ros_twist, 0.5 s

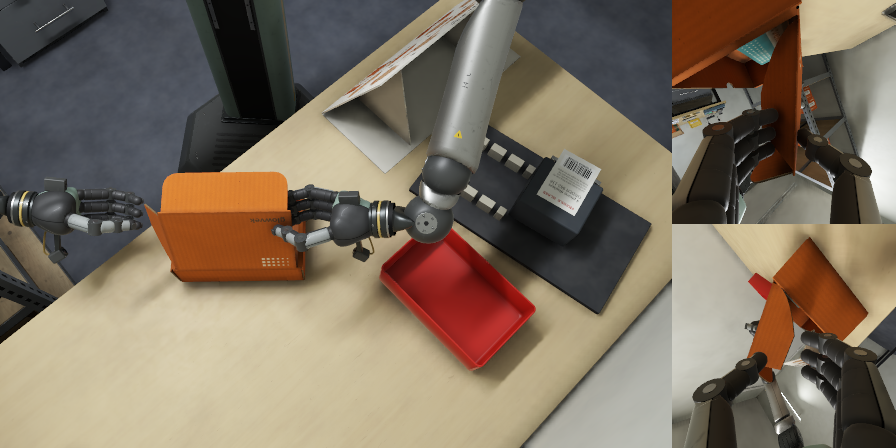R 560 -60 963, -4 97 -22, -65 -19 -73, 38, tips 0 -29 144, 23 28 146, 0 27 146, -23 27 146. L 559 208 990, -1 -97 -22, 89 -12 44, 22, tips 0 23 143, 23 -16 144, 0 -17 145, -23 -17 145. Base. Camera 878 316 1838, -35 -3 -94, -6 100 -1

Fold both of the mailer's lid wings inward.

right_twist: {linear: {x: 0.068, y: -0.007, z: 0.041}, angular: {x: 0.04, y: 0.62, z: -0.17}}
right_gripper: {position: 0.049}
right_thumb: {thumb_x: 0.000, thumb_y: 0.000, thumb_z: 0.000}
right_index: {index_x: 0.000, index_y: 0.000, index_z: 0.000}
right_middle: {middle_x: 0.000, middle_y: 0.000, middle_z: 0.000}
right_ring: {ring_x: 0.000, ring_y: 0.000, ring_z: 0.000}
left_twist: {linear: {x: 0.052, y: 0.036, z: 0.029}, angular: {x: -0.06, y: 0.52, z: 0.15}}
left_gripper: {position: 0.035}
left_thumb: {thumb_x: 0.000, thumb_y: 0.039, thumb_z: 0.007}
left_index: {index_x: 0.000, index_y: -0.001, index_z: 0.000}
left_middle: {middle_x: 0.000, middle_y: -0.004, middle_z: 0.000}
left_ring: {ring_x: 0.000, ring_y: -0.008, ring_z: 0.001}
cmd_vel: {linear: {x: 0.000, y: 0.000}, angular: {z: 0.000}}
